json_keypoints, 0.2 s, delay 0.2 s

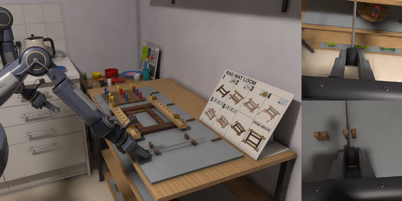R 691 -239 36, 70 0 -71, 0 -100 1, 24. L 400 281 73, 71 0 -71, 0 -100 0, 21. Base. Camera 355 -1102 645, 36 85 -38, 92 -40 -1
{"right": {"points": [606.6, -238.8, 121.1, 690.8, -217.1, 35.5, 690.8, -261.4, 35.7]}, "left": {"points": [314.6, 280.9, 158.0, 399.7, 260.5, 73.4, 399.6, 301.1, 73.3]}, "base": [0.0, 0.0, 0.000]}

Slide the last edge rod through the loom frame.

{"right": {"points": [606.4, -238.5, 124.7, 690.8, -228.9, 39.3, 690.8, -248.9, 39.4]}, "left": {"points": [314.6, 280.8, 158.1, 399.8, 270.9, 73.5, 399.7, 290.9, 73.5]}, "base": [-0.2, 0.0, 0.000]}
